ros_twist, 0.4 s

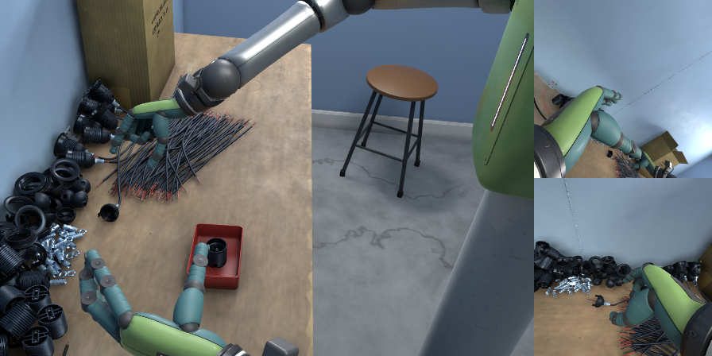R 697 -30 115, 17 51 -84, 99 -11 13, 42, tips 16 11 124, 15 94 127, 6 43 74, -10 40 65, -21 39 59. L 474 353 290, 50 -85 17, -85 -52 -8, 96, tips 15 12 123, 21 -106 124, 4 -106 125, -13 -107 122, -28 -104 102. Camera 270 709 714, 17 -77 -61, -96 -26 6

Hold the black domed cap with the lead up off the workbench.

right_twist: {linear: {x: 0.048, y: 0.074, z: -0.105}, angular: {x: -0.36, y: 0.00, z: 0.05}}
right_gripper: {position: 0.042}
right_thumb: {thumb_x: 0.000, thumb_y: -0.034, thumb_z: 0.002}
right_index: {index_x: 0.000, index_y: 0.007, index_z: -0.007}
right_middle: {middle_x: 0.000, middle_y: 0.003, middle_z: 0.005}
right_ring: {ring_x: 0.000, ring_y: 0.000, ring_z: 0.007}
right_little: {little_x: 0.000, little_y: 0.000, little_z: 0.007}
left_twist: {linear: {x: 0.000, y: 0.000, z: 0.000}, angular: {x: 0.00, y: 0.00, z: 0.00}}
left_gripper: {position: 0.096}
left_thumb: {thumb_x: 0.000, thumb_y: 0.000, thumb_z: 0.000}
left_index: {index_x: 0.000, index_y: 0.000, index_z: 0.000}
left_middle: {middle_x: 0.000, middle_y: 0.000, middle_z: 0.000}
left_ring: {ring_x: 0.000, ring_y: 0.000, ring_z: 0.000}
left_little: {little_x: 0.000, little_y: 0.000, little_z: 0.000}
